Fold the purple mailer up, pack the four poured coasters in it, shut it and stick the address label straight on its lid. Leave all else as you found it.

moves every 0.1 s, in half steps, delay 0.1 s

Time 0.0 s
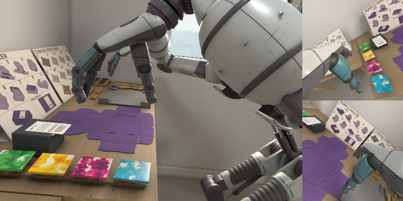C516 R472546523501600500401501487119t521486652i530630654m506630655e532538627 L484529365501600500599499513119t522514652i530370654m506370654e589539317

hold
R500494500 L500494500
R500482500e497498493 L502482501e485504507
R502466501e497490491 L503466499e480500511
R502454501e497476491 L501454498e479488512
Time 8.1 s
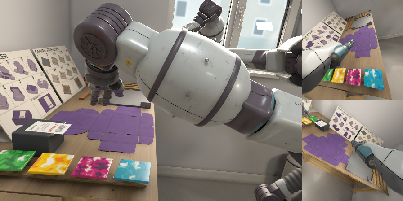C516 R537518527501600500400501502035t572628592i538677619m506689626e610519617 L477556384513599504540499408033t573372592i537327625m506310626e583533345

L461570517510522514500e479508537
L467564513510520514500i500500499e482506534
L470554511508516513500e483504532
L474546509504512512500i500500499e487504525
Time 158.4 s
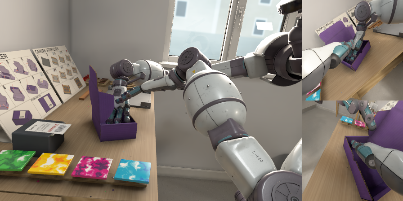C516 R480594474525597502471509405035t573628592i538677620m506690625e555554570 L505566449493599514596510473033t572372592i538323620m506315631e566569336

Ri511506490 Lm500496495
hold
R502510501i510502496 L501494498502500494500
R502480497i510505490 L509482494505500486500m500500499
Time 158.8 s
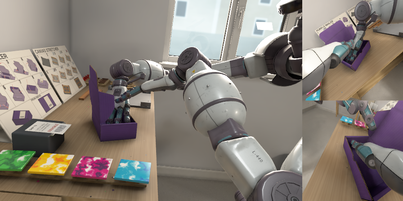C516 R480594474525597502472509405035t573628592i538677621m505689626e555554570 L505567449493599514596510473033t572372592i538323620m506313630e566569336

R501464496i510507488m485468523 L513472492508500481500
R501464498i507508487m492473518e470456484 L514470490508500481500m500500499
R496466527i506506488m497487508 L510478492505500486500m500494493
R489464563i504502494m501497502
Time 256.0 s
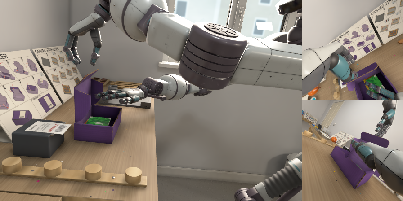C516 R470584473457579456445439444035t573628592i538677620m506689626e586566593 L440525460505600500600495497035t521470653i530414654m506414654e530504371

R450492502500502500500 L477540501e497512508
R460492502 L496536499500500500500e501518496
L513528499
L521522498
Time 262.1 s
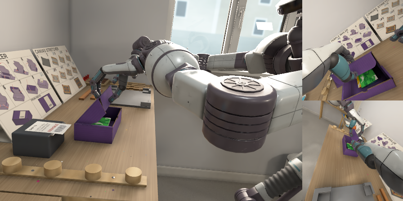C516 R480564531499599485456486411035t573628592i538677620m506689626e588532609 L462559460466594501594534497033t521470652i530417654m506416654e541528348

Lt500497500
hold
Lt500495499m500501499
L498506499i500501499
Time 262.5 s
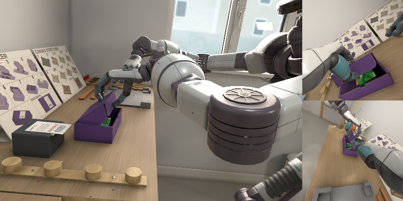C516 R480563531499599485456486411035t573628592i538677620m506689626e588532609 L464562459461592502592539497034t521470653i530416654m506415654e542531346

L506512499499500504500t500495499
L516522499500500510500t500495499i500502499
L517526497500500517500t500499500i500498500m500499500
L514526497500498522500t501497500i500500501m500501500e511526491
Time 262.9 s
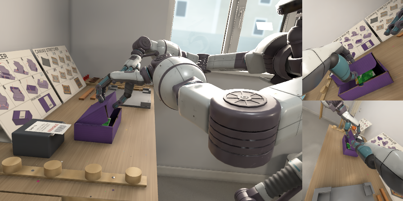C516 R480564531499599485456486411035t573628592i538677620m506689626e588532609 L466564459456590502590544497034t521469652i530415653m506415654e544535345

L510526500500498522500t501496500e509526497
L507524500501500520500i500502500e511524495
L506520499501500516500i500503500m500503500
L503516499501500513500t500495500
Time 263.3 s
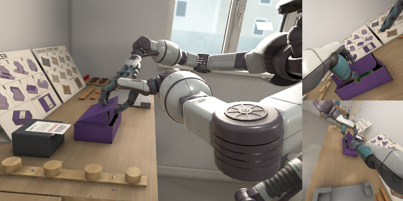C516 R480563531499599485456486411035t573628592i538677620m506689626e588532609 L468568459444583502583556497034t521469653i530414654m506414654e546539344

L500512500
Lt500496499i500501499
Lt500497499m500501500
Lt500498499i500499500
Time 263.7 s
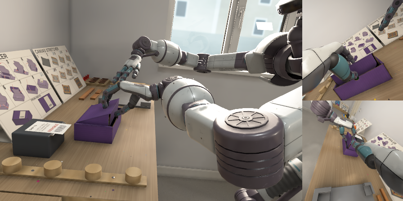C516 R480564531499599485456486411035t573628592i538677620m506689626e588532609 L469570459440580502580561497034t521469653i530415654m506415654e547541343

L498502499t500499500
L500504500500500493500t500499500m500501500
L500504500500498483500t500499500m500500499
L500502500499498473500t500499500m500499500
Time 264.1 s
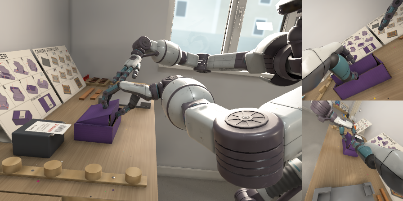C516 R480564531499599485456486411035t573628592i538677620m506689626e588532609 L469570459442582502582558498036t521471653i530414654m506414655e547541343

L498500499499500466500t500500499i500499500e487470508
L498500499499500463500t500500499m500499500
L498498499499500463500i500499500
L498502499499500463500
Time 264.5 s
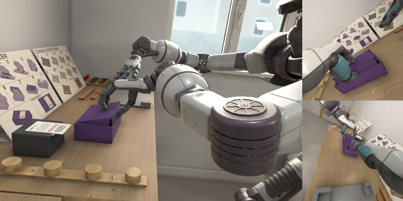C516 R480564531499599485456486411035t573628592i538677620m506689626e588532609 L470571459464593501593536498038t521471653i530413654m506412654e544536345

L499504502499500466500t500501501i500501500e488478511
L502510501500500476500
L502514501500500486500
L503516499m500502500
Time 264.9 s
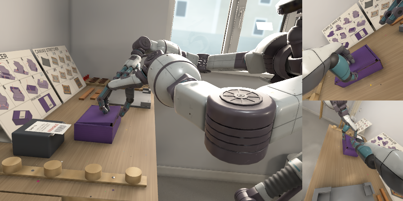C516 R480564531499599485456486411035t573628592i538677620m506689626e588532609 L471573459485599500599515497040t521473654i530414654m506411654e542533348

L501516498
L501514498
L500512500
L500510500i500500499m500501500
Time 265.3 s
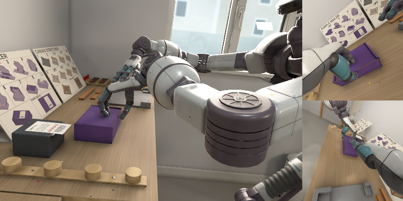C516 R480564531499599485456486411035t573628592i538677620m506689626e588532609 L471575459485599501599515497039t521473654i530414654m506412654e542534348

hold
L500510500
L500510500499500497500
hold
Li500500501
R494500498 L503506499t500497500i500498502
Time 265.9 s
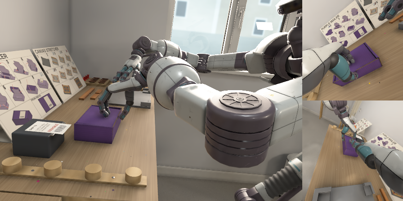C516 R480564531499599485456486411035t573628592i538677620m506689626e588532609 L471575459485599500599515497039t521473654i530414654m506412654e542534348

R472498491509490497500 L506482499t500495500i500501501m500504501
R449494482520480492500 L505458496500500500500t501495499i500501500m500501500e497476493
R437490476524476490500 L491444474500500510500t501487497i500508498m500504499e507470476
R434488472525476488500 L484450450501500523500t500499500i500502500m500502500e523480453
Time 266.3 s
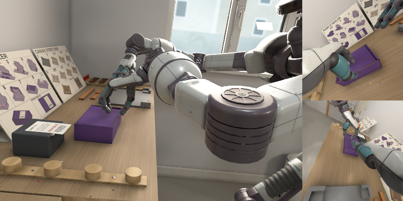C516 R471563528505600496466498406035t573628592i538677620m506689626e574531600 L471568457482598500598518497029t522465653i530416654m506415654e542530346

R437486469525476488500 L480462438501500530500e534494441
R441486469524476490500 L477478431502500533500e541506436
R462490481516484494500 L476492430501500534500e547514435
R486498493 L477500431501500534500t500501500e550518438
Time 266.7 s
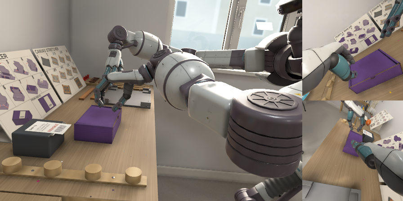C516 R460560523512599511482513403035t573628592i538677620m506689626e556525583 L465562443460592501592540498030t521467653i530416655m506417655e551530332

L483504433502500536500e554524440
R501498503 L487508430502500536500e557528442
R500498500 L488516429499500536500e559532446
L486522429499498536500e557532452
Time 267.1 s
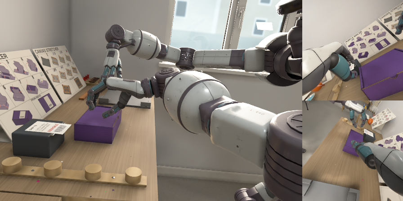C516 R460560523512599512482514403035t573628592i538677620m506689626e555525583 L461562428438579501579562498030t521467653i530416655m506417655e563536320

L478532434501498534500e552538463
L468538441501500530500e541538475
L455538464501500520500e516526494
L449534489e494520513
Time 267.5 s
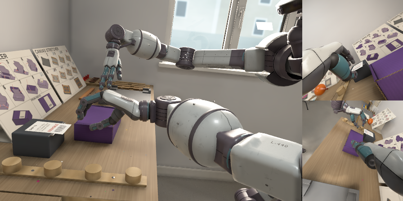C516 R460560523512599512482514403035t573628592i538677620m506689626e555525583 L455568417424566501566576499030t521467653i530416655m506417655e570541315

L466520501
L489510502
hold
hold
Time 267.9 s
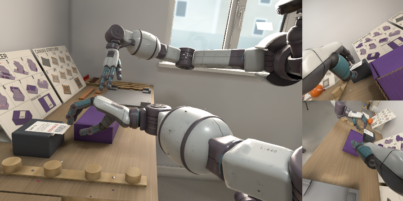C516 R460561523512599512482514403035t573628592i538677620m506689626e555525583 L449571416423564501564577499030t521467653i530416655m506417655e569544317

hold
hold
hold
R502500501
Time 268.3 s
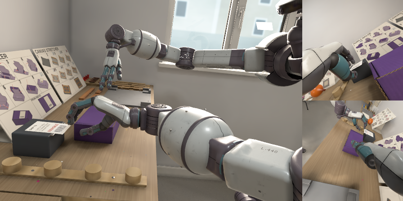C516 R460560523512599512482514403035t573628592i538677620m506689626e555525583 L449571416423564501564577499030t521467653i530416655m506417655e569544317

hold
hold
hold
L480508501
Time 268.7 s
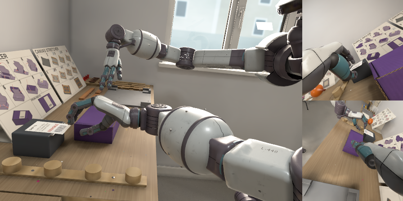C516 R460560523512599512482514403035t573628592i538677620m506689626e555525583 L449571416423564501564577499030t521467653i530416655m506417655e569544317

L461514500
L456514501
L460508502e485500514
L466504501e484494513
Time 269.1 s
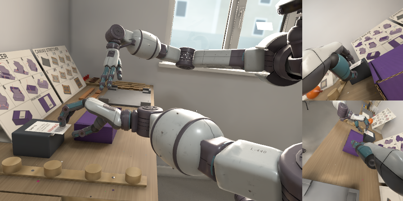C516 R460560523512599512482514403035t573628592i538677620m506689626e555525583 L441574417423564501564577499030t521467653i530416655m506417655e566545321

L471502500
L483502500
L493500500
hold
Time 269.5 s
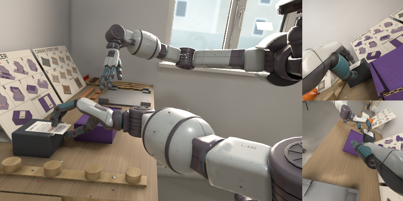C516 R460560523512599512482514403035t573628592i538677620m506689626e555525583 L437574416423564501564577499030t521467653i530416655m506417655e564545323

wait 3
L501500498
L503498499
hold
hold
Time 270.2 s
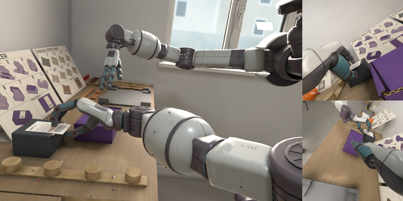C516 R460560523512599512482514403035t573628592i538677620m506689626e555525583 L437574416423564501564577499030t521467653i530416655m506417655e564545323

hold
Lt500496500i500504500m500504500
Lt500495500i500505500m500505500
Lt500495500i500505500m500505500
Lt500496500i500505500m500505500
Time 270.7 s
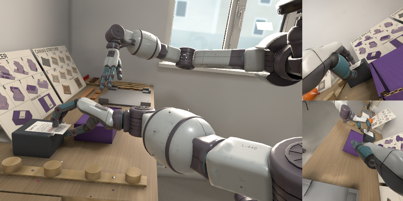C516 R460560523512599512482514403035t573628592i538677620m506689626e555525583 L437574416423564501564577499021t521463653i530421655m506421655e564545323

Lt500496500i500505500m500505500
Lt500496500i500505500m500505500
Lt500496500i500506500m500506500
Lt500496500i500506500m500506500
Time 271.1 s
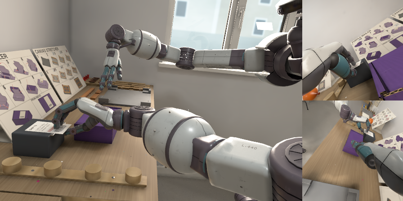C516 R460560523512599512482514403035t573628592i538677620m506689626e555525583 L437574416423564501564577499010t521458653i530427655m506428655e564545323

Lt500495500i500506500m500506500
Lt500500499i500506500m500501499
Lt501494498i500505498m500504498
L498504499t501493498
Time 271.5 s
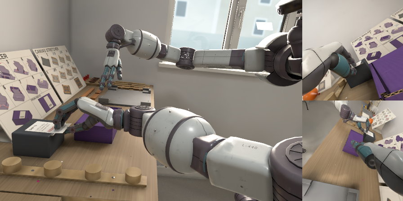C516 R460560523512599512482514403035t573628592i538677620m506689626e555525583 L437574417423564501564577499005t522456653i530432656m505430655e564545322

Lt501492498i499505497
Lm501504498
Lt500494499i500507498
Lt500494498i500507497m501505497
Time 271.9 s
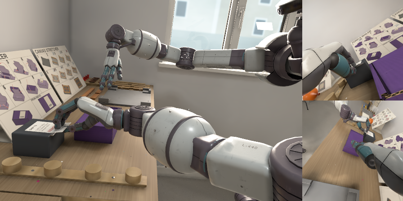C516 R460560523512599512482514403035t573628592i538677620m506689626e555525583 L437573416423563501563577499001t522453652i530432655m506431655e564545322

Lt500493498i500508497m500505498
Lt500492497
Li499509497m500505498
L500498500t501491497m500506497
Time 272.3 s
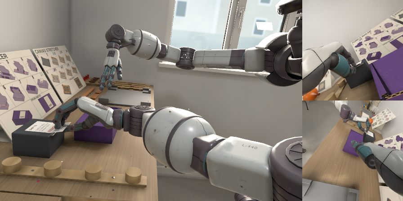C516 R460560523512599512482514403035t573628592i538677620m506689626e555525583 L437573417423563501563577499000t522451652i530432654m506431654e564545322

L501482498t501491497i500510496
L507466500499500504500t501490497i500511496m501506498
L520452499501500513500t501489496i500511496e509492487
L533444498501500520500t501488496e517496483
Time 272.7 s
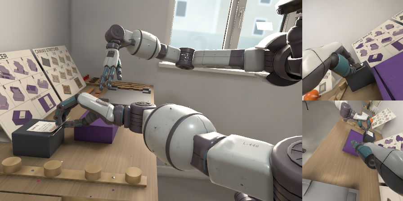C516 R460561523512599512482514403035t573628592i538677620m506689626e555525583 L438569417421562501562579499000t522451652i530435654m506434654e564544322

L542440500500500524500t501486495i499510496m500505498e521500480
L550444498501500523500i499511496e525502478
L562454499501500520500t502484494i499511495m500506497e527502475
L552466499500500514500t502483494i500512495
